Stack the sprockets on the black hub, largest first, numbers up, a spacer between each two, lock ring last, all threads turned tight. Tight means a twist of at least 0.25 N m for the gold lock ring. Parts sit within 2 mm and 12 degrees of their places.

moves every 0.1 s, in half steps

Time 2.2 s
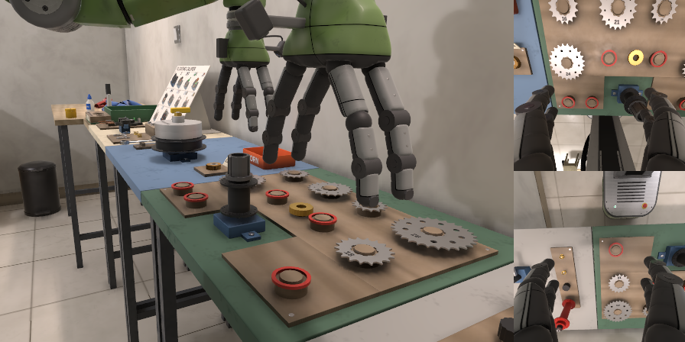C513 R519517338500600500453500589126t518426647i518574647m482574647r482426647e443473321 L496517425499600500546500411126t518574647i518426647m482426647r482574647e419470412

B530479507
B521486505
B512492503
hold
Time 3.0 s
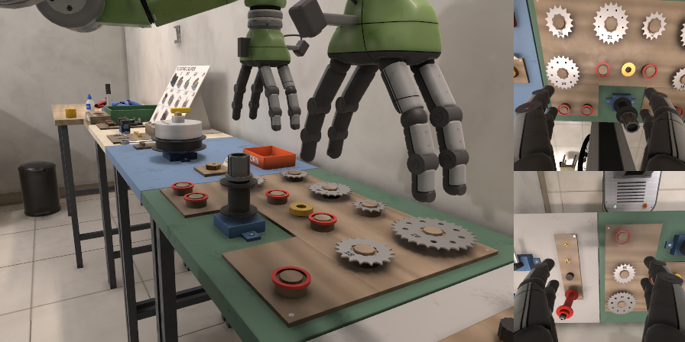C513 R527516339500600500452500588126t518426647i518574647m482574647r482426647e455473320 L503517425500600500548500412126t518574647i518426647m482426647r482574647e430470411

hold
hold
hold
hold
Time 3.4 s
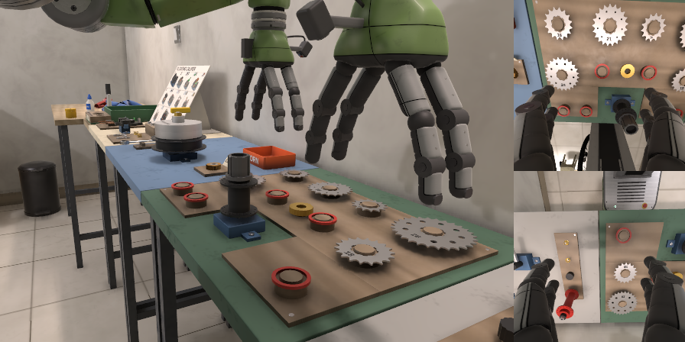C513 R528517339500600500452500588126t518426647i518574647m482574647r482426647e455473320 L504517425500600500548500412126t518574647i518426647m482426647r482574647e430470411

R504500511t500502500i500498500m500498500r500502500 L485504504t500498500i500502500m500502500r500498500
R518502523t500505500i500495500m500495500r500505500 L474510508500498500500t500492500i500508500m500508500r500492500
R539506545 L457524515500496500500t500488500i500512500m500512500r500488500
R556510564t500502501i500497501m500497501r500503501 L442534520t500489500i500511500m500511500r500489500
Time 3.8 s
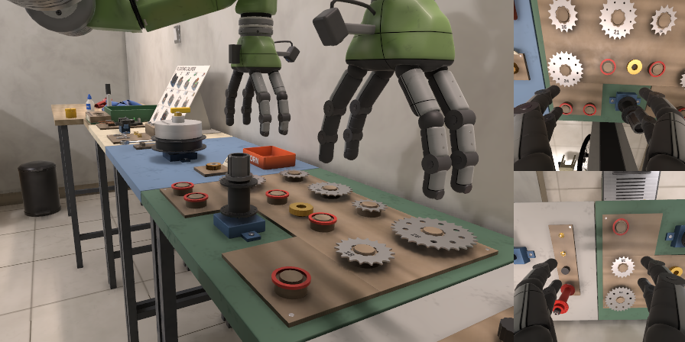C513 R534518346500600500452500588122t518431647i518569647m482569647r482431647e461473322 L498520427500600500549500413112t518564647i518436647m482436647r482564647e425471411

R566512576t500506501i500491502m500491502r500509502 L425542526500496500500t500492500i500511500m500511500r500489500
R571512583t500499500i500499500m500499500r500501500 L416546526500496500500t500494500i500511500m500511500r500489500
R573512586t500504501i500493501m500493501r500507501 L410548527500496500500t500495500i500511500m500511500r500489500
R573514586t500498499i500504498m500504498r500496498 L412548527500496500500t500495500i500511500m500511500r500489500
